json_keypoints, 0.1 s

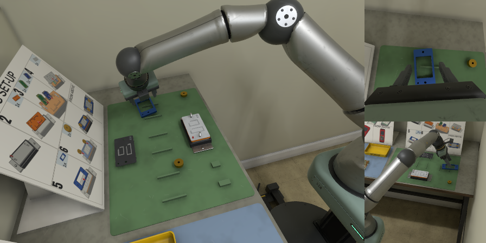R 591 -417 48, -5 -52 -85, -98 -12 13, 67. Camera 596 238 498, -15 -73 -67, -97 26 -6
{"arm": {"points": [597.0, -354.1, 150.4, 633.5, -411.9, 42.6, 547.7, -422.0, 54.2]}}

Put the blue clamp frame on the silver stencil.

{"arm": {"points": [598.7, -362.0, 133.1, 635.2, -419.9, 25.3, 549.4, -430.0, 36.9]}}
